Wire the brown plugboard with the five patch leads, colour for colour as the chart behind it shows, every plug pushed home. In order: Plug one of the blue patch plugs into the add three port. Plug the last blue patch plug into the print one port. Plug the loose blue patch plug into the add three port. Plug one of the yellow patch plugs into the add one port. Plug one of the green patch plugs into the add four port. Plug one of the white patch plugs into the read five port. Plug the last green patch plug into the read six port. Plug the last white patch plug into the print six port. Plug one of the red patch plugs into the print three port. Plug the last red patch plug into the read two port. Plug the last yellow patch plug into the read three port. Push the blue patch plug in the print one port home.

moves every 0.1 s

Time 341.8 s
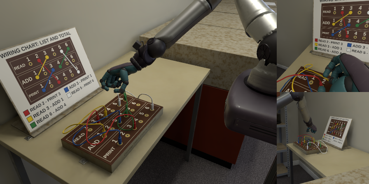C532 R475612424470574440411500545010t517529606i517565608m506543574r490540566l479539560e582523471

R524497468500524500500
R524500468500524500500
R524500468500524500500
R523502468500524500500
R523504467501524500500
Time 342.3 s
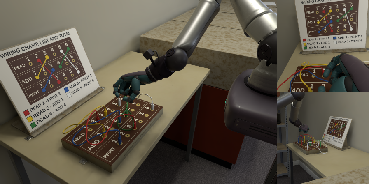C532 R484611410450574454433500574010t517529606i517565608m506543574r490540566l479539560e575523469

R522507467501524500500
R521510467501523500500
R519514469500524500500
R516519471500524500500
R511526476500524500500
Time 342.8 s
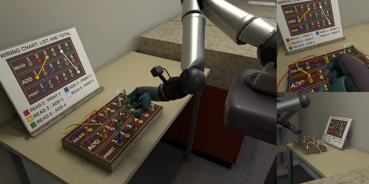C532 R492615399439574472460501592010t517529606i517565608m506543574r490540566l479539560e547538461

R507531482501524500500e440549457
R501535489501524500500e449536454
R497536493501523500500e457522454
R492534496501519500500e467513459
R489531498500514500500e476507465
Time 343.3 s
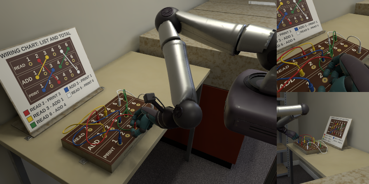C532 R492631393433574498496500600010t517529606i517565608m506543574r490540566l479539560e525552443

R487526500500509500500e482498471
R485521501e487492477
R485515501e492493486
R485511501
R488508501
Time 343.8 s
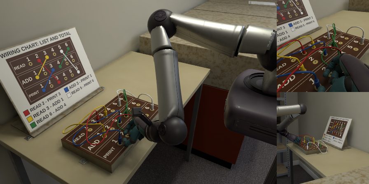C532 R485640394433574503505500600010t517529606i517565608m506543574r490540566l479539560e520552433

R490505501
R493503501
R496501500
R498501500
R500500500
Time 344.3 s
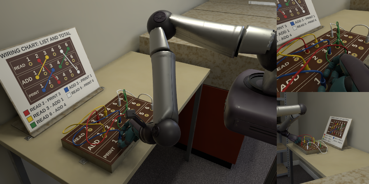C532 R482642394433574503504500600010t517529606i517565608m506543574r490540566l479539560e519552433

hold
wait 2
R501500501t500505500i500495500
R501501502
Ri500495500
Ri500495500
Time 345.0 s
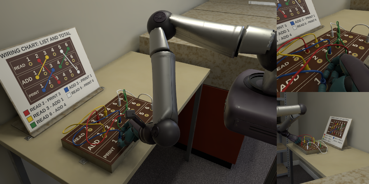C532 R482642394433574503504500600004t517533606i518561608m506543574r490540566l479539560e519552433

Rt500496500i501495500
Ri501495500
Rt501501499i501497498
Rt501510496i501493495m500500498r500501498l500500498
Rt501515493i502488491m500500497r500500497l501500497
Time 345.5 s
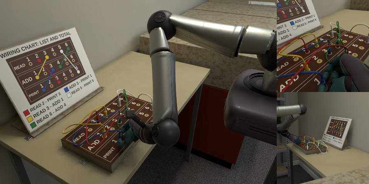C532 R482642394433574503504500600002t518533606i519556608m506543573r490540566l478539559e520552433

Rt502515493i503487491m500500497r500500497
Rt502516492i503485490m500500497r500500497l501501497
Ri502484490m500500497r500500497
Rm500500497r500500497l500500498
Rm500500497r500500497l500500498
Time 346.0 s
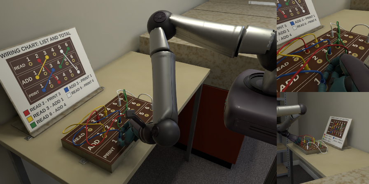C532 R482642394433574503504500600001t518534606i519556608m506543568r490540561l479540555e520552433

R501501500
R501502500m500500497r500501497l500501498
R502503500
R502504500
R502505500m500501498r499501499l500501499
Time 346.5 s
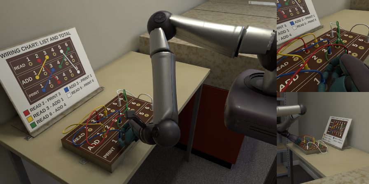C532 R482643394433574503504500600001t519534606i519557608m506543564r490541557l479541552e519553433

R501505500
R501505500
R501506500t500515492m500501499r500501499
R502507500
hold
R502507500
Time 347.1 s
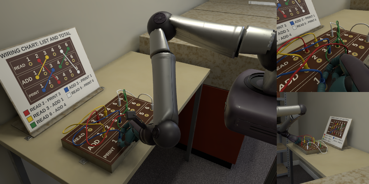C532 R482643394432574503504500600002t520534606i519556608m506545562r490542556l478542551e519553433

hold
R501503500
R501501500
R501500500
R500499500
hold
Rt500516491r500501500
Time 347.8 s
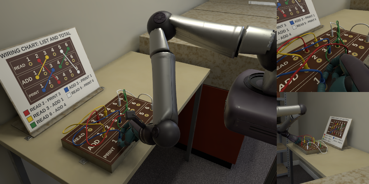C532 R482643394433574503504500600002t519534606i519556608m506545562r490543556l478542551e519553433

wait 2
Rt500508496i501492495
Rt500499500i500499500r500499500
R501500500t500498500i500502500
Rt500495502i500504500
Rt499489500i499512499m500499503r500499502l500499501
R501500500t497483501i497521499m500499506r500499504l500498504
Rt496488500i497516500l500499503
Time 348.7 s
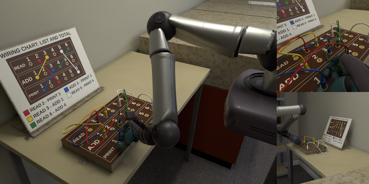C532 R482643394433574503504500600015t519525607i518565608m506545564r490542557l478541552e519553433

Rt498494500m500500506r500499506l501499506
Rm500500506
Rm500499505r500499505
Rr500500502
Rm500500501l500500501
R504497500r500500501
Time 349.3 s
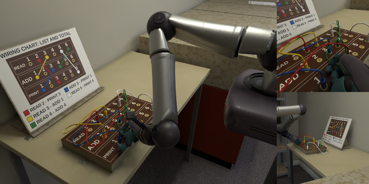C532 R482643394433574503504500600029t516516607i516578608m506543574r490540565l479539559e519553433

R510494500
R518487500
R526480500
R532470498e501469494
R536460495500500501500e499449480
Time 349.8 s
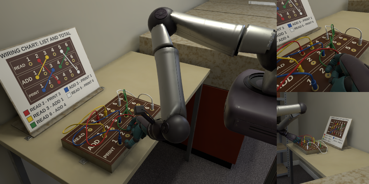C532 R490637394433574503504500600030t516516607i516578608m506544574r490540566l479539560e520548434

R537453489500500502500e499434464
R536451484500500503500e502431454
R533455482501500503500e505437451
R528462483501500504500e507450456
R521472486e508463465
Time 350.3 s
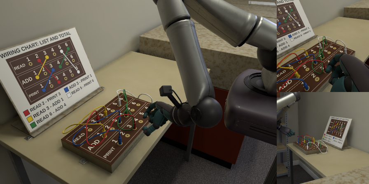C532 R504618388430571503504500600030t516516607i516578608m506544574r490540566l479539560e521521416

R514481490500501503500e506474475
R508488494e505483483
R505494498
hold
hold
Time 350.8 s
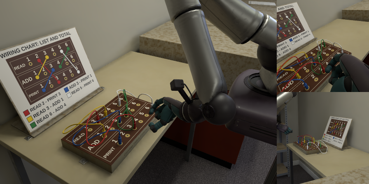C532 R507612385428569503504500600030t516516607i516578608m506544574r490540566l479539560e523514409

hold
hold
hold
hold
hold
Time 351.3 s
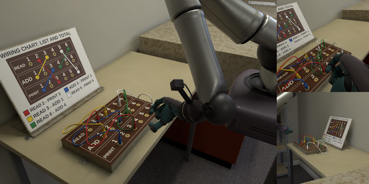C532 R507612385428569503504500600030t516516607i516578608m506544574r490540566l479539560e523514409

hold
hold
hold
hold
hold
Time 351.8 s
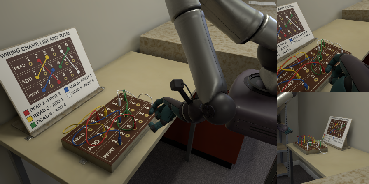C532 R507612385428569503504500600030t516516607i516578608m506544574r490540566l479539560e523514409

done
